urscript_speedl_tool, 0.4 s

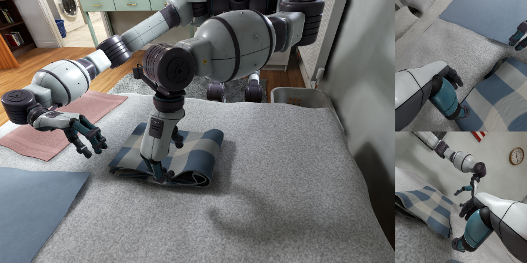R -350 457 494, 50 81 -29, 78 -57 -26, 66, tips 22 14 153, 30 101 154, 6 102 155. L -93 422 412, 19 91 36, 42 -41 81, 62, tips 21 -17 153, 30 -99 155, 6 -99 155. Camera 544, -3 63 77, 100 5 0

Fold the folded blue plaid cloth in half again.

speedl(in_tool([0.000, 0.000, 0.000, 0.00, 0.00, 0.00]), a=5) # right
rq_move(112) # right
set_thumb([0.000, 0.000, 0.000]) # right
set_index([0.000, 0.000, 0.000]) # right
set_middle([0.000, 0.000, 0.000]) # right
speedl(in_tool([-0.024, -0.001, 0.033, -0.06, 0.05, -0.10]), a=5) # left
rq_move(115) # left
set_thumb([0.000, 0.004, 0.000]) # left
set_index([0.000, -0.005, 0.000]) # left
set_middle([0.000, -0.005, 0.000]) # left
